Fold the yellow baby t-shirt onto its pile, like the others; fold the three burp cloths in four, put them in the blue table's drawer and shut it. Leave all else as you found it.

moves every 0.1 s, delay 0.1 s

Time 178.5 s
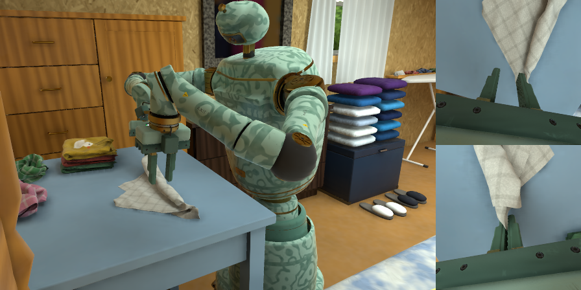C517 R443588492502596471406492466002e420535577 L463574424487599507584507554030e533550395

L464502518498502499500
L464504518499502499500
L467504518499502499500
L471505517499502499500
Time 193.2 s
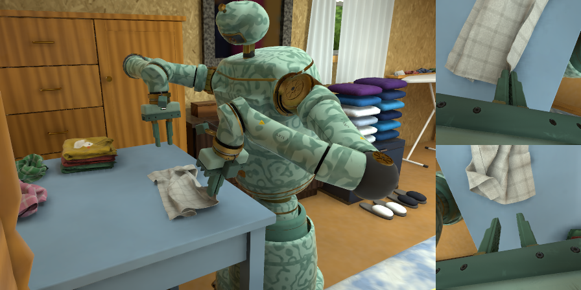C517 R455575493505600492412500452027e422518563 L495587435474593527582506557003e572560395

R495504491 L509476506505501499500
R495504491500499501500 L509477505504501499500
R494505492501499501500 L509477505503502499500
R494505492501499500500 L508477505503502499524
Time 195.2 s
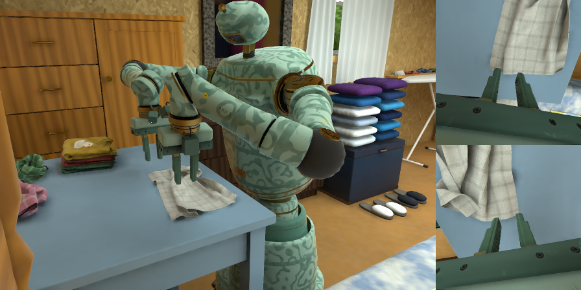C517 R449582482503600495413500450027e423523553 L479575423495599513592499539027e545547391

R500501499 L491518495496503499500
L494513497
L497507499499501500500
hold
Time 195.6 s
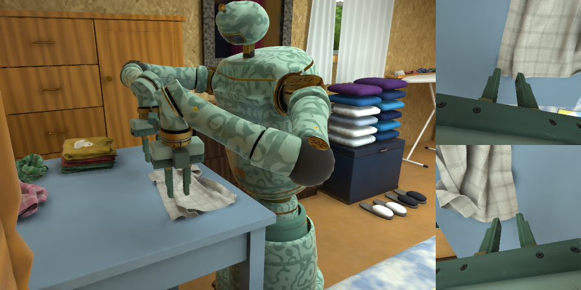C517 R449583482503600495413500450027e423523552 L476582420497600509593500536027e541552393

hold
hold
R500503501501500501500 L499503499499499500500
R499508501 L498508497497499499496
R499513501502500501500 L497514496495499499500
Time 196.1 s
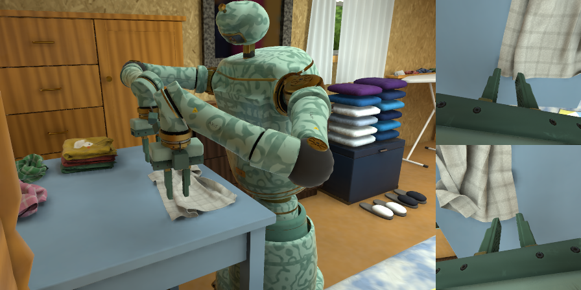C517 R449584482502600496413500450027e423524551 L475583420497600507593500536027e540553393

R498517501502500501500 L497517497495498499500
R499517500502500502500 L498517498496498499500
R500516500 L500516500497499499500
R501513500501500501500 L501513500
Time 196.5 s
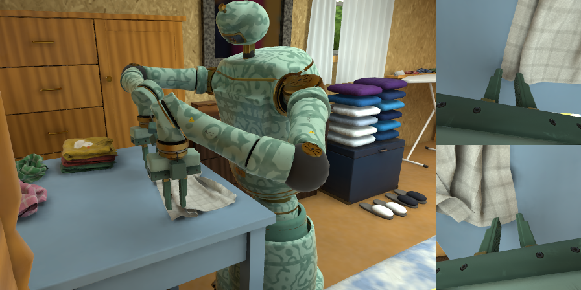C517 R448591482500600499413500450027e423528549 L474590419499600501592500538023e539556395

R500509500 L501509501
R500504500 L501504501
hold
R501500501 L501500500
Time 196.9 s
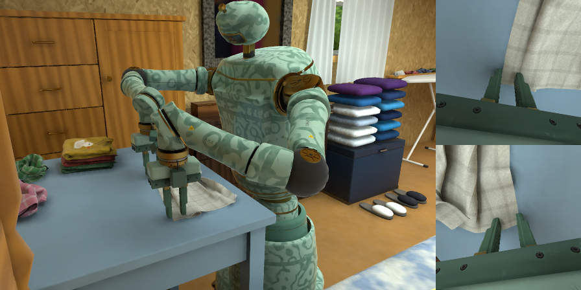C517 R448594482500600500413500450027e423529549 L474594419500600500592500538023e540558395

hold
hold
R500500500 L500501500499501500500
R501501500 L500502500499501499500
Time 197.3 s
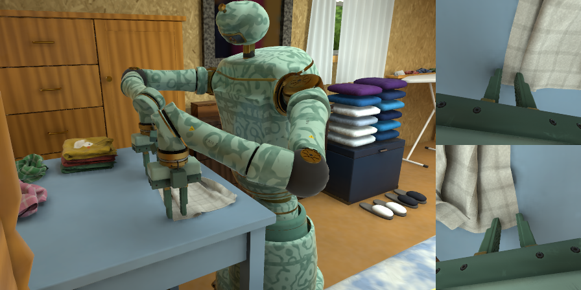C517 R448594482500600500413500450027e423529549 L474594419500600500593500538023e540558395

R501502500 L501503500
R501502500
R500502500
R500503500501500500497 L500503500
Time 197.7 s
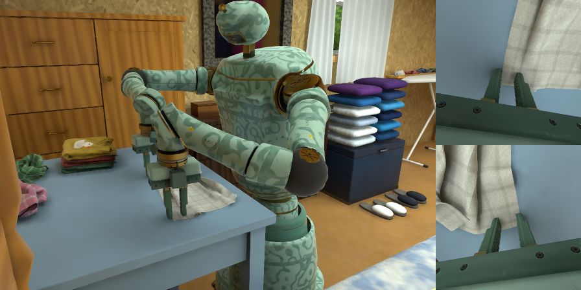C517 R449595482500600500413500450027e424530549 L474594419501600500593500537022e539558395

hold
R500502500500500500497 L500502500500500500496
hold
L500502499500500501497
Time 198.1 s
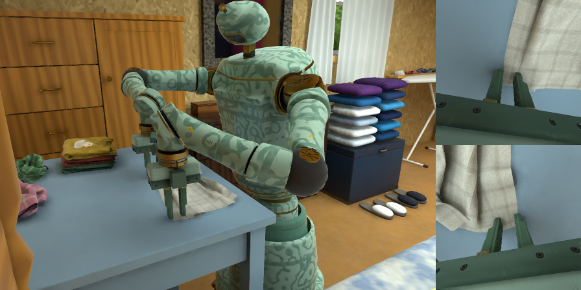C517 R448595482500600500413500450022e424530548 L474594419501600500593499537019e539558395

hold
R500502500500500500494 L500502500500500500497
hold
R500503500500500500494 L500503500500500500497
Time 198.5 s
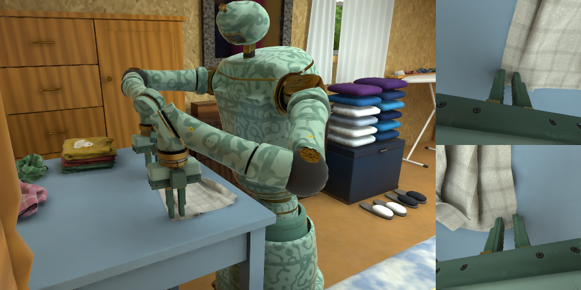C517 R449595482500600500413500450017e424530548 L474594419501600500593499537013e539558395

L500502500
R500502500 L500502500500500501497
hold
L500502499500500500505
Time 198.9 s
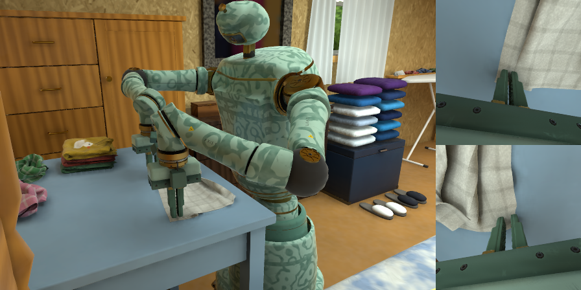C517 R449595482500600500413500450011e424530548 L474594419500600500593500537005e539558395

hold
R500503500500500500497 L500502500500500500497
R500503500500500500497
R500502500 L500503500
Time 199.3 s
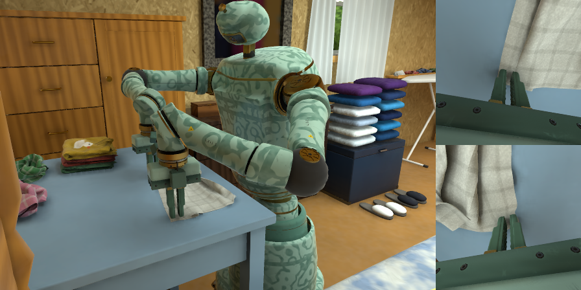C517 R449595482500600500413500450007e424530548 L474594419500600500593500537002e539558395

R500502501500500500497 L500503500500500500505
hold
R500503500501500500508 L500502500
hold
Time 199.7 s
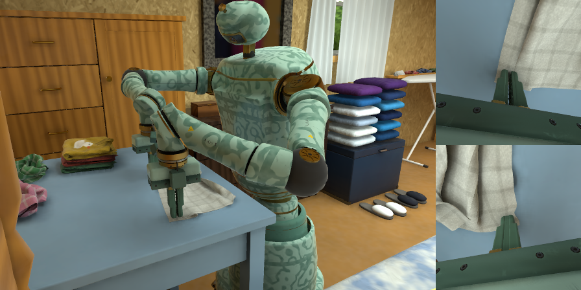C517 R449595482500600500413500450006e424530548 L474594419501600500593500537004e539558395

R500502500
R500502501500500500495 L500503500500500500495
hold
hold
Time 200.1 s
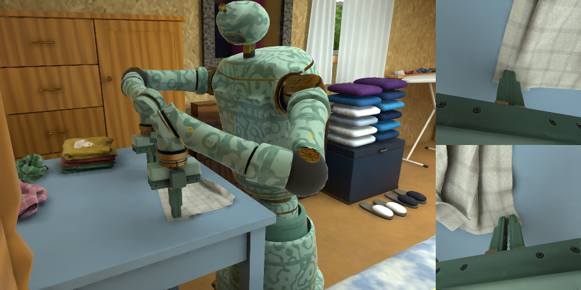C517 R449595482500600500413500450000e424530548 L474594419501600499593500537000e539558395

R500503500 L500502500
hold
hold
R500502500 L501503500
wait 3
L502502501500500500511
L504502501
L506502502500499500511
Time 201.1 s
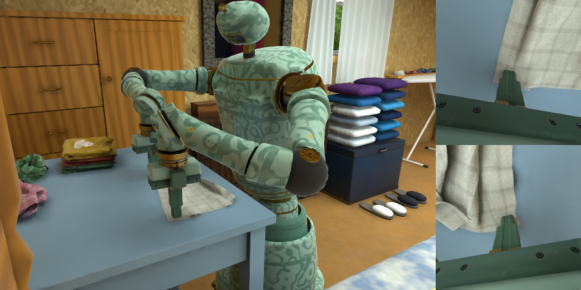C517 R449595482500600500413500450000e424530548 L475594419500600499593500537011e540558395

L506502503
L507501503500500500511
L507501503
L507502503501500500510
